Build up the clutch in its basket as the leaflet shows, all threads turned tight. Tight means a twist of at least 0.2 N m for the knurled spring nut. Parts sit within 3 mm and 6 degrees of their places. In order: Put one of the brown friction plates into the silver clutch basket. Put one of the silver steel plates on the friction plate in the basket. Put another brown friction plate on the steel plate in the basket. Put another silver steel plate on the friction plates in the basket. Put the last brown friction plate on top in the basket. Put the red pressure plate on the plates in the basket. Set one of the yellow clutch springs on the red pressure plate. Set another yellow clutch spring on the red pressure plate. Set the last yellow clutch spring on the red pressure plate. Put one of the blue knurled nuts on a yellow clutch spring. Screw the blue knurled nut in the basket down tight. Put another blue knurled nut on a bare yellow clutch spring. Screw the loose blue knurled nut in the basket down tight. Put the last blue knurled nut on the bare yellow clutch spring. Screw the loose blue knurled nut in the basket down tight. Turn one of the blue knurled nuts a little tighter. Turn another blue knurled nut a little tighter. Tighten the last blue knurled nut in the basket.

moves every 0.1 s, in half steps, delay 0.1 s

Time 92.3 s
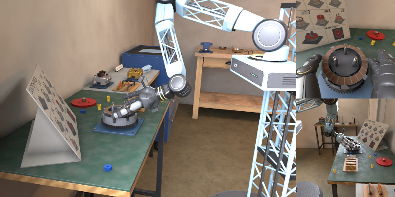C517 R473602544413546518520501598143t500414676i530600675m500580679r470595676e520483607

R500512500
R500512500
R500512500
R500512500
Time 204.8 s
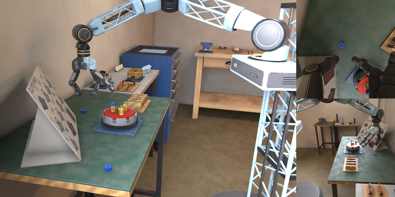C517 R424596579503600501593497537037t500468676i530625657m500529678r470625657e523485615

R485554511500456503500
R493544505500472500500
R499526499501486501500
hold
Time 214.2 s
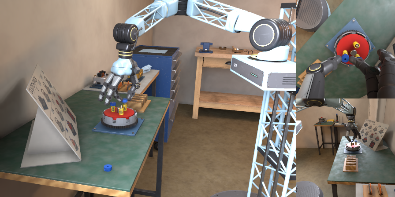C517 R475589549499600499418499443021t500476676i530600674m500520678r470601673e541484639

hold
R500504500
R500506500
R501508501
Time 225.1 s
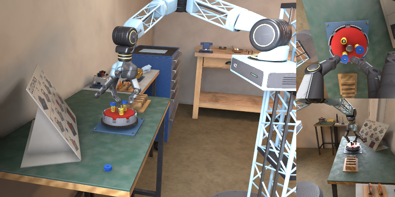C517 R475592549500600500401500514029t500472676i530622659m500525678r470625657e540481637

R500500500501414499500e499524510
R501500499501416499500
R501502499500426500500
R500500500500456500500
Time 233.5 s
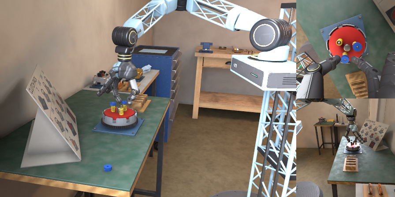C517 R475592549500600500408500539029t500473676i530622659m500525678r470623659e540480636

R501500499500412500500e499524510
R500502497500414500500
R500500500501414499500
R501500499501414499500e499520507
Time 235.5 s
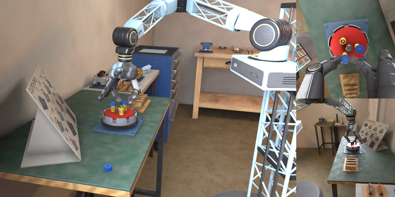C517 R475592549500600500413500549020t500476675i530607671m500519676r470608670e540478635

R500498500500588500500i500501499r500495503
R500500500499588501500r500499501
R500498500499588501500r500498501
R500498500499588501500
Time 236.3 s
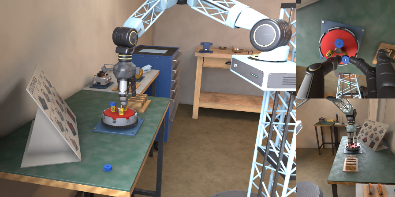C517 R475592549500600500521500598020t500476675i530603673m500520677r470602673e540468629

R499500499499588501500
R500498500500590500500r500495502
R500498500500590500500
R501500499500588500500
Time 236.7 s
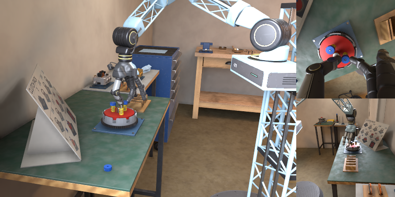C517 R475592549500600500576500565020t500476675i530603673m500520677r470596676e540462624

R500500497499586501500e500474479
R499498499499588501500
R500500500500590500500
R500500497500592500500
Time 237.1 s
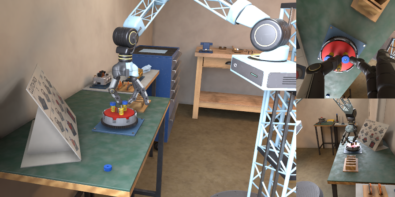C517 R475592549500600500600500508020t500477675i530603673m500520677r470595676e539456619

R499500499500592500500
R499498499500590500500
R500498497500592500500
R500498497501594501500
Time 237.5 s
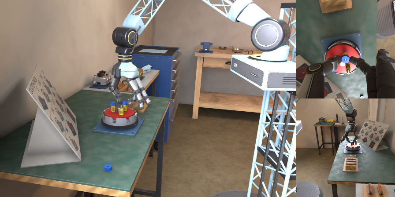C517 R475592549500600500583500445020t500476675i530603673m500520677r470595676e539449611

R500500497500594503500e502470462
R500500497499594501500
R499498499500598500500
R499500499500598500500
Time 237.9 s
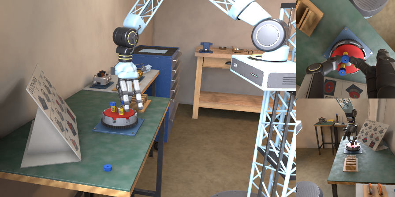C517 R475593549500600500529500404020t500476675i530603673m500520677r470595676e540443603

R499498499500598500500
R499498499500600500500
R497500500500602500500
R499500499500602500500
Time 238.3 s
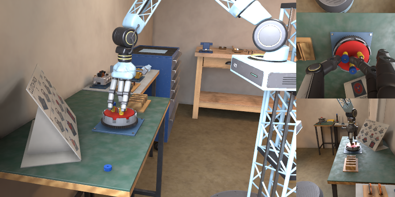C517 R475593549500600500459500409020t500475675i530603673m500519677r470595676e540437592

R500498500500580500500
R500500500500540500500
hold
R500498500500500500500
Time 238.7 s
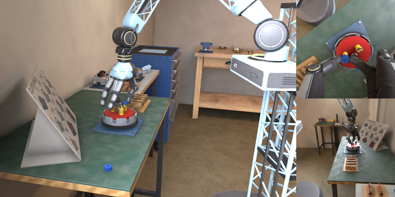C517 R475593549500600500429500430020t500475675i530603673m500519677r470595676e540435587

hold
R499500499500494500500t500504499i500503498m500495499
R500500500500482500500t500501500i500501500m500499500
R500500500500458500500t500499500m500501500
R501500499500426500500
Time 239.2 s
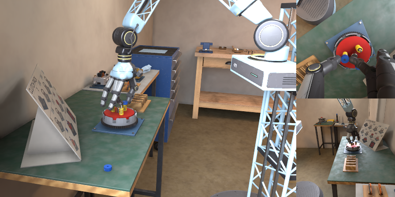C517 R475592549500600500435500424022t500474676i530603674m500520677r470595676e540436589

R500500500500404500500t500499500i500500501m500501500
R501500501500398500500i500500501m500502500r500502499e498528557
R500500500500400500500i500502499m500502500r500504498
R501502501500402500500
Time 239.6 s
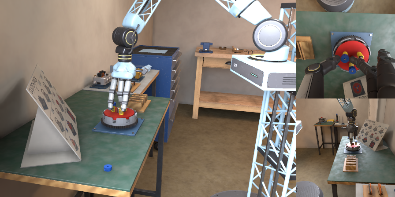C517 R475592549500600500496500400025t500473676i530602674m500521677r470596675e540441599

R501500501500404500500
R501500501500406500500i500508494m500501500r500510495
R501500501500406500500i500510493m500502501r500515491
R501502501501406499500i500510493m500502501r500516490e498536544
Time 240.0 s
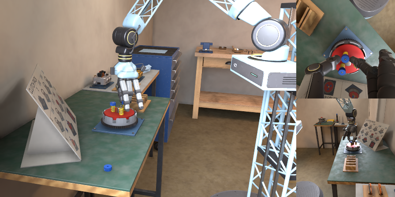C517 R475592549500600500561500421027t500473676i530608670m500523677r470604672e540447609

R500502500500406500500i500512491r500514490
R500500500500408500500m500501500r500511492
R501500501500408500500m500501500r500508494
R500500500500410500500i500505496
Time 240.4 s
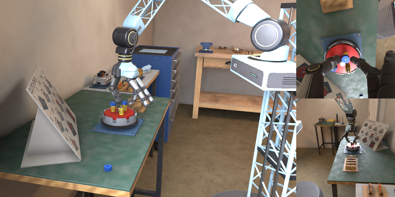C517 R475592549500600500597500476028t500473676i530620661m500524678r470621660e540454617

R500502500500410500500r500502498
R499500501500410500500i500503497
R501500501500410500500e500536533
R500500500500412500500t500499500i500501499r500503497
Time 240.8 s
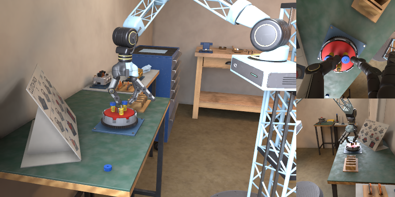C517 R475592549500600500591500540028t500473676i530624658m500525678r470622659e540460623

R500500500500412500500
R499500501501412501500
R500500500501412501500
R499500501500414500500e500532521
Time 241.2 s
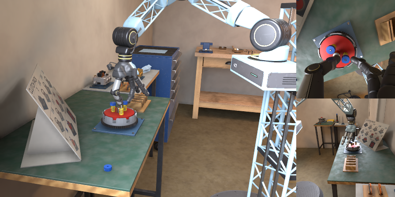C517 R475592550499600500549500587029t500472676i530625657m500525678r470622660e540466628

R500500500501414499500r500504496
R500500500501412499500
R500500497500412500500
R499500499500412500500r500503497e500530518
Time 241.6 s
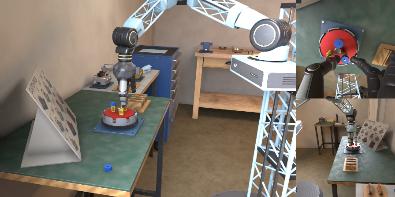C517 R475592549500600500488500599029t500472676i530625657m500525678r470622660e540472632

R499500501500412500500
R500502500501412499500
R499500499500412500500
R500500497500412500500r500503497e499528513
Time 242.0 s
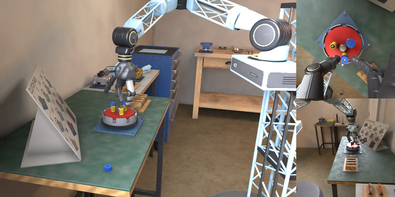C517 R475592549500600500432500573029t500472676i530625657m500525678r470621660e540477635

R500500500500412500500
R500500500501414499500
R500500500501414499500r500503497
R500500500500416500500
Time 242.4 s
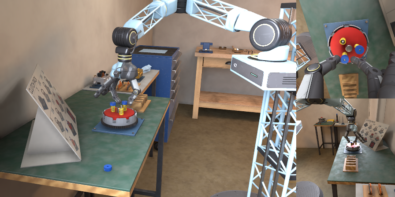C517 R475592549500600500402500519029t500472676i530625657m500525678r470620661e539482637

R500500500500416500500r500503497e502524513
R501500499500416500500r500503497
R500500497501416499500r500503497
R500502497501442499500m500503501r500503497
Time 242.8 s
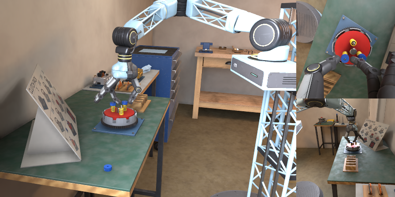C517 R475592549500600500409499459028t500472676i530625657m500523677r470618663e540486639

R500500497500476500500m500503501r500503497
Rm500503501r500504496
R500500500500500500500
Rr500506495
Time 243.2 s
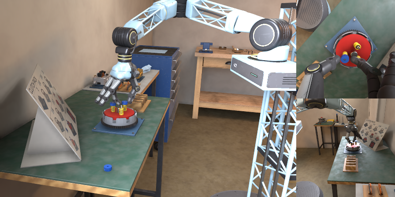C517 R475592549500600500418500443030t500472676i530625657m500525678r470615665e540486639

Rt500501500m500500501r500509492
R500500500500510500500t500505500m500496500
R500500500500522500500m500495500
R500500500500546500500t500501500m500497499e498496496
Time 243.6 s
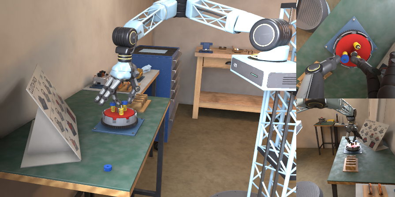C517 R475592549500600500414500449025t500474676i530625657m500522678r470619662e540486639

R499500499500570500500t500503499i500497502m500495498r500504497
R499500499500582500500t500506497i500493506m500491496r500499500
R499500501500584500500t500508497i500493506m500489496r500495504
R499500501499584501500i500492506m500491497r500492506
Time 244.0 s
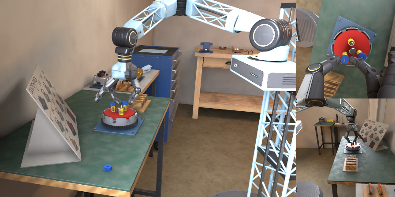C517 R475593549500600500400500500021t500475676i530619662m500519677r470618662e539483637

R500498500499586501500t500509497i500492506m500490497r500492506e501482493
R500498500500588500500i500492506r500492506
R500500500500588500500i500492505r500492505
R500498500499588501500i500492505r500493505
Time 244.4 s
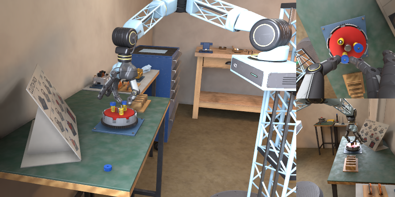C517 R475593549500600500419500559020t500475676i530610669m500519677r470609669e539478635

R500498500499588501500i500492505e501480490
R500500500500588500500i500492505m500489496r500497502
R500500500500588500500i500493504r500502499
R500498497500588500500
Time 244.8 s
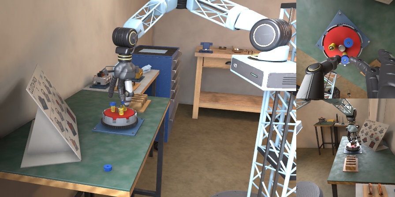C517 R475593550500600500470500595020t500475675i530600674m500519677r470605672e540473633

R501498499499588501500r500502499e501478487
R499500499499588501500
R500500500499588501500i500499500r500501500
R499498499500588500500
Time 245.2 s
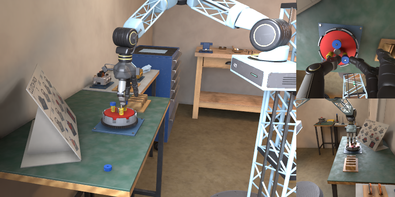C517 R475593550500600500532500595020t500476675i530598675m500519677r470607671e540468630

R500498497500588500500
R500500497500588500500t500507498i500497501r500498501
R499500499499588501500r500496502
R499498499499588501500
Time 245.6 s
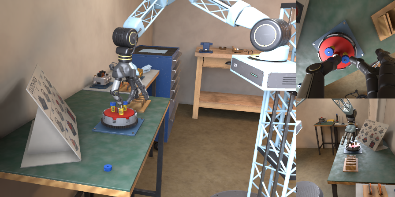C517 R475593549500600500582500557020t500476675i530595676m500520677r470605672e539462624

R499498499500588500500r500496502e500472476
R500500497500590500500m500487496r500496502
R499500499500590500500
R500498497499590501500r500496502
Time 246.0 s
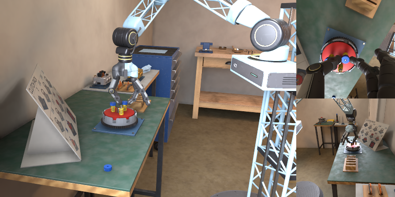C517 R475593549500600500600500496020t500476675i530595676m500520677r470601674e539456619

R499500499499592501500
R499500499500592500500
R499500499500592500500r500497501e498472463
R497498497501594501500
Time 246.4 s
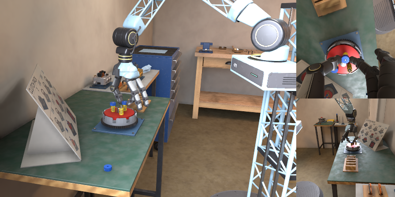C517 R475593549500600500576500436020t500476676i530595676m500520677r470597675e539449611

R499498499501596501500
R499500499500594500500r500498500
R499500499500594500500
R497500500499596501500
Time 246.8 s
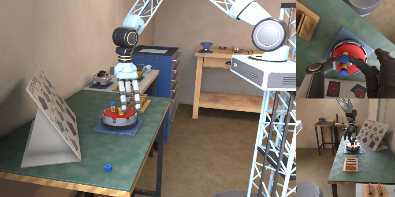C517 R475593549500600500519500402020t500475676i530595676m500519677r470594676e539443602

R497500500500598500500
R497500500500600500500e500476455
R497500500500602500500
R500498500500594500500
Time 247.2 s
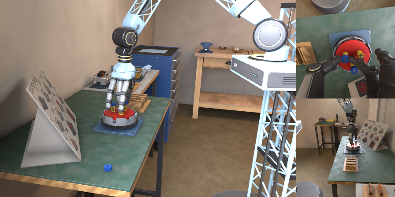C517 R475593549500600500449500414020t500475676i530595676m500519677r470594676e539437592

R500498500500558500500
R500500500
hold
hold
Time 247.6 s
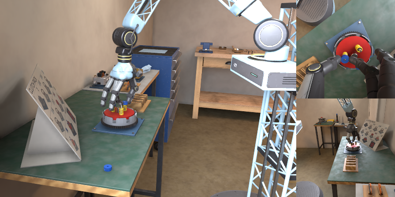C517 R475593549500600500429500430020t500475676i530595676m500518677r470594676e540436588

R500500500501488501500t500506498m500492497
R500500500500472500500t500502499m500498499
R500500500500442500500t500499500m500501500
R500500500500416500500
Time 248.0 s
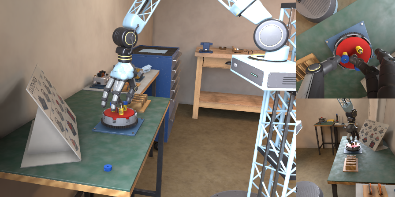C517 R475593549500600500445500416022t500474676i530595676m500519677r470594676e540437591

R503500500501402499500t500499500m500501500
R503500500501400499500t500499500m500501500e499530555
R501500501500400500500t500498500i500504498m500503500r500504498
R500500503500400500500
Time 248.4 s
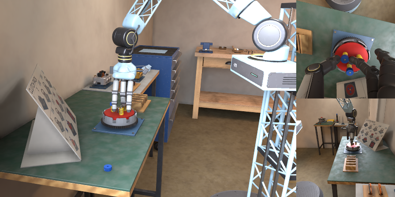C517 R475593549500600500513500401026t500472676i530595676m500521678r470595676e539442602

R500500500500402500500t500499500
R501500499500404500500t500501500i500503499r500503499
R501500501500406500500i500513493m500501500r500512494
R501500501500408500500i500519489r500515491
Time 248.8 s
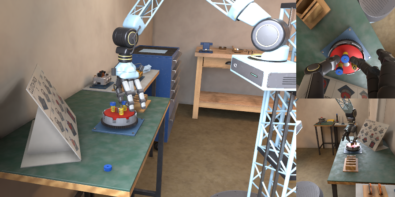C517 R475593549500600500568500427028t500472676i530600674m500523678r470599674e539447609

R500502500501408499500i500516489m500502501r500519488e498538541
R500502500501408499500i500513490r500516489
R499500501500408500500i500505496m500501500r500511492
R500500503500410500500i500510492
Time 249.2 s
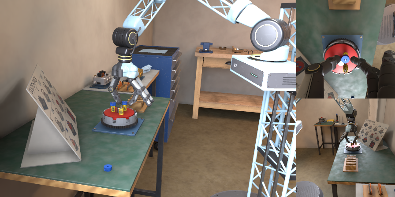C517 R475593549500600500600500493029t500472676i530618663m500525678r470622660e539456619

R501500501500410500500i500505496r500503498
R500502500500410500500i500504496
R500500500500410500500
R500500500500412500500e500536530
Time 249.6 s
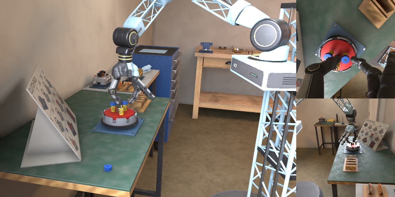C517 R475593549500600500584500555029t500473676i530623658m500525678r470623658e540462625

R499500501500412500500r500502498
R500500500500410500500r500502498
R500500500500410500500
R500500500501412499500
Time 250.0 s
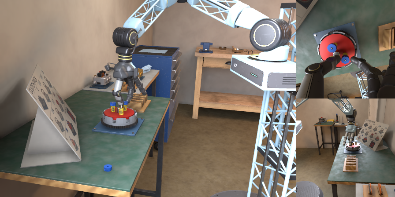C517 R475593549500600500534500594029t500473676i530624657m500525678r470623659e540468630

R497500500500414500500r500503497
R499500499500414500500e498532517
R500500500500414500500
R500500500500414500500
